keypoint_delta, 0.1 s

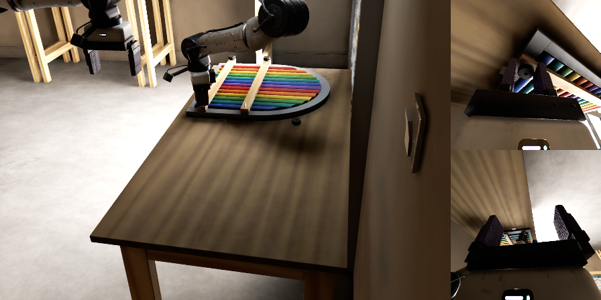R -280 371 1042, 0 100 0, -97 0 24, 94. L -109 609 1370, 0 100 0, -15 0 99, 33. Base. Camera 669, -3 50 86, 100 6 0

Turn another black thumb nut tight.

R500500500 L500497500484501495518501506 B500500500
